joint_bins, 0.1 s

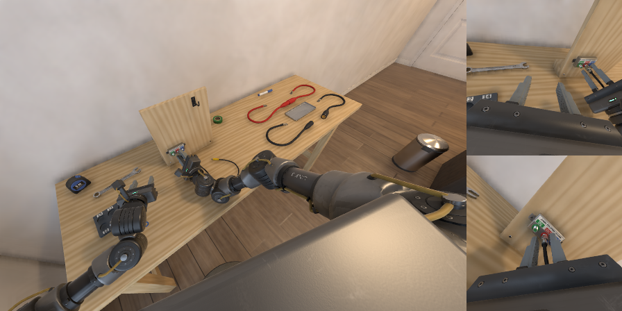R joints 54 2 -123 56 59 -41 -167, 676 24 935, 95 30 0, 16 -50 85, 23. L joints 24 30 -69 116 59 -57 -167, 560 181 968, 91 -4 -42, -4 -100 0, 50. Torso joints 843. Base. Camera 121 -27 1534, 59 -23 -77, -36 -93 0

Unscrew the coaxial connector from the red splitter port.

122 130 143 130 125 138 158 65 128 128 128 128 128 128 128 117 128 128 128 128
